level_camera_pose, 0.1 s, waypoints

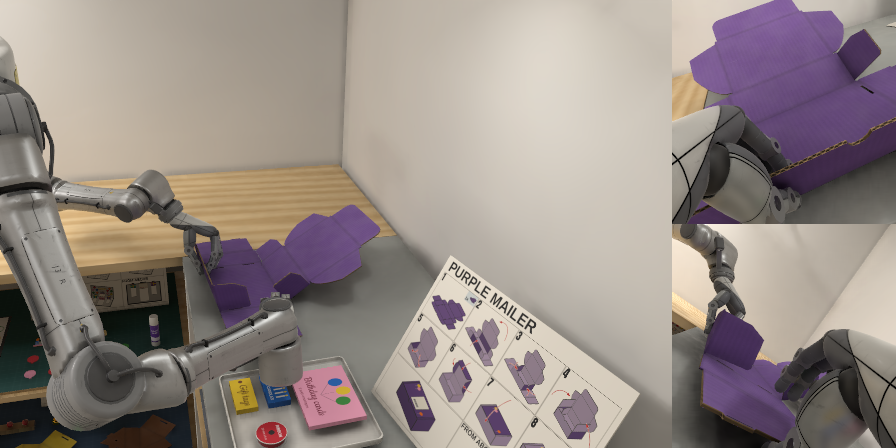R -110 778 1141, -6 74 67, -7 -67 74, 50, tips 13 18 134, 25 83 135, 6 84 135, -11 84 131. L -293 787 1398, 12 93 -35, -95 1 -32, 0, tips 17 -42 133, 24 -55 134, 6 -55 132, -12 -56 130. Base. Camera 817, 1 43 91, 100 -3 0
R472695535494574567493433574050t500500500i500500500m500500500r500500500 L427697599512593465405501468000t500500500i500500500m500500500r500500500 B500500500

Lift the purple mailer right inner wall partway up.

R472691536493574567493433574050i500499500m500499500r500499500 L427698598509596474405500468000t503466482i496516491m500506498r500502499 B500501500
